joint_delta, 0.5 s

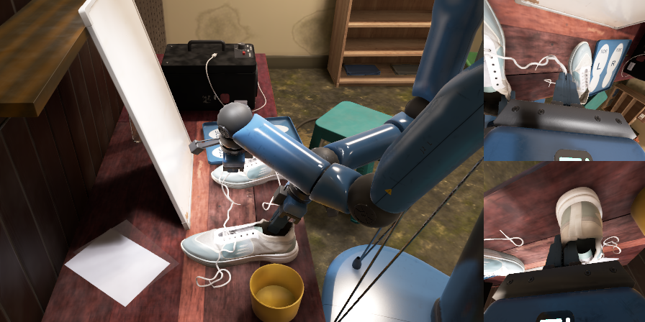R joints -44 -7 97 -15 -70 40, 394 15 57, 42 6 -91, -12 99 1, 8. L joints -23 15 90 20 -86 -140, 521 -55 166, 14 -43 -89, 23 -86 45, 1. Torso joints 497. Base. Camera 293 772 825, 19 -78 -60, -97 -25 1

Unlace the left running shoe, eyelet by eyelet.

R502499495501505499492 L476518246558793412499 B500500500
